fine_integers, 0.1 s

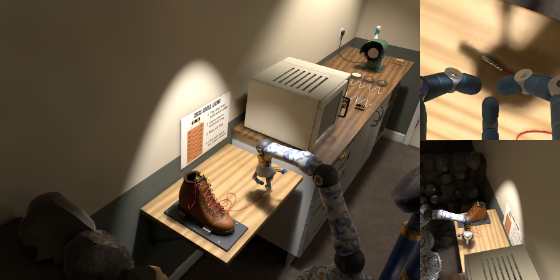R 515 -271 872, -8 -20 -98, 34 92 -21, 18, tips 0 -17 133, 14 8 132, -15 9 132. Base. Camera 121 1125 2038, 38 -75 -54, -87 -48 5
51494,-27071,87177,-5377,-30344,3275,1774,0,-1721,13276,1430,824,13230,-1450,865,13223,0,0,0

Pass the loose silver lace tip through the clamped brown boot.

51495,-27072,87178,-5377,-30344,3276,2135,0,-2621,13581,1452,867,13288,-1500,858,13286,1,-3,3
